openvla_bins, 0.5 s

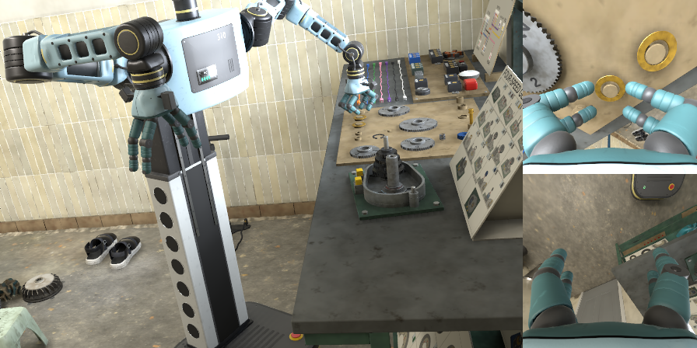R -183 -40 1142, 16 91 38, 62 -39 68, 112, tips 19 -66 131, 19 66 131, -19 66 131, -19 -66 131. L 346 -212 2097, 16 91 38, -81 34 -48, 34, tips 19 25 109, 19 -25 109, -19 -25 109, -19 25 109. Base. Camera 677, -16 -91 -37

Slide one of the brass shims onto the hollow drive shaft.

128 128 128 128 128 128 255 128 128 128 128 128 128 128 128 128 128 128 128 130 141 133 128 128 128 78 128 128 128 128 128 128 128 128 128 128 128 128 128 128 128
